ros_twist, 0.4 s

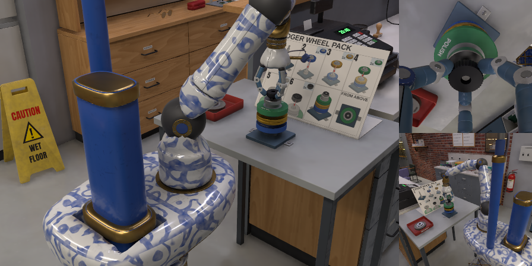R 491 19 163, 0 0 -100, -100 -5 0, 36, tips 0 -25 145, 22 13 145, -24 13 146. Base. Camera -687 -736 726, 66 60 -45, 67 -74 -2

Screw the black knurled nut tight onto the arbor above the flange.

twist: {linear: {x: 0.000, y: 0.001, z: 0.000}, angular: {x: 0.00, y: 0.00, z: -1.61}}
gripper: {position: 0.021}
thumb: {thumb_x: 0.000, thumb_y: 0.008, thumb_z: -0.003}
index: {index_x: -0.011, index_y: -0.007, index_z: -0.005}
middle: {middle_x: 0.010, middle_y: -0.007, middle_z: -0.005}
cmd_vel: {linear: {x: 0.000, y: 0.000}, angular: {z: 0.000}}
